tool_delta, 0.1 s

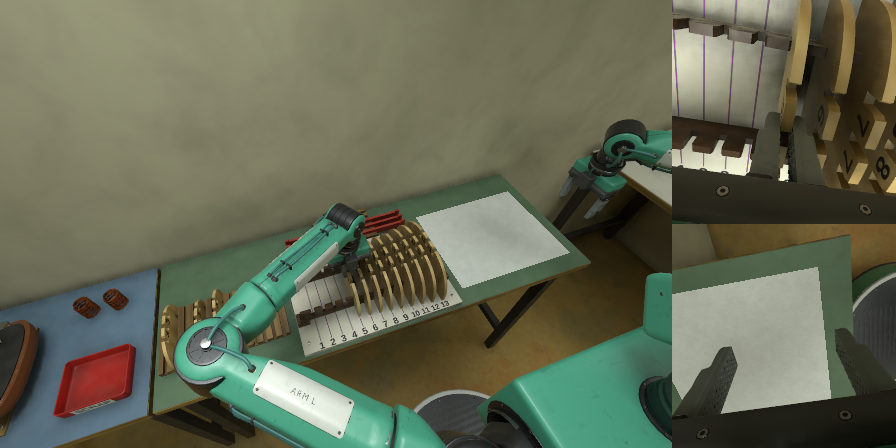R 641 666 619, 0 100 0, 30 0 -95, 82. L -8 746 465, 0 100 -1, 95 0 30, 8. Base. Camera 1646, -4 76 65, 100 5 0

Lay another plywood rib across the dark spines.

R500500500 L500500502500500500499 B500500500
